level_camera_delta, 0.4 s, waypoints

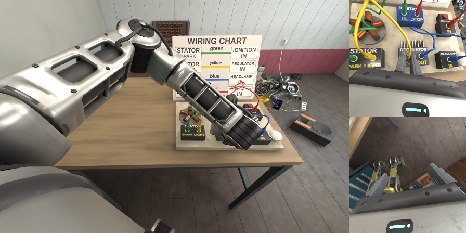R 422 150 -38, 0 100 0, 88 0 -48, 110. L 180 398 327, 16 73 66, 97 1 -25, 12. Base. Head 29 46. Camera 474, 0 72 70, 100 0 0

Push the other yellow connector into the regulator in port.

R500500500 L500498500499501500515 B500500500 E499500
